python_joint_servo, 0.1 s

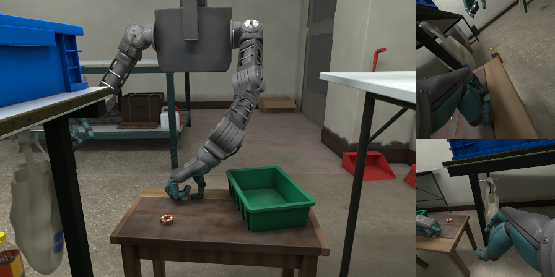R joints 5 33 2 107 57 -63 28, 554 -273 569, 8 63 -77, 99 -13 0, 29, tips 15 16 124, 15 77 125, 6 44 74, -10 40 66. L joints 53 0 -29 28 63 -66 -79, 650 50 416, 1 -4 -100, -17 98 -4, 14, tips 18 -27 106, 17 -68 108, 6 -43 74, -10 -40 66. Torso joints 7. Base. Camera 1352 185 814, -95 -9 -29, -9 100 -2
right.servo_j([0.092, 0.569, 0.033, 1.865, 0.987, -1.095, 0.483])
right.gripper.move(0.029)
right.move_thumb(0.015, 0.016, 0.124)
right.move_index(0.015, 0.077, 0.125)
right.move_middle(0.006, 0.044, 0.074)
right.move_ring(-0.010, 0.040, 0.066)
left.servo_j([0.923, -0.005, -0.509, 0.492, 1.093, -1.154, -1.380])
left.gripper.move(0.014)
left.move_thumb(0.018, -0.027, 0.106)
left.move_index(0.017, -0.068, 0.108)
left.move_middle(0.006, -0.043, 0.074)
left.move_ring(-0.010, -0.040, 0.066)
torso.move(0.007)
base.move(0.000, 0.000, 0.000)

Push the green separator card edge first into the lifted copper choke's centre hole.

right.servo_j([0.090, 0.569, 0.033, 1.868, 0.986, -1.095, 0.485])
right.move_index(0.016, 0.077, 0.125)
left.servo_j([0.943, -0.017, -0.506, 0.451, 1.099, -1.157, -1.414])
left.gripper.move(0.015)
left.move_thumb(0.017, -0.027, 0.107)
left.move_index(0.017, -0.067, 0.108)
left.move_middle(0.006, -0.043, 0.075)
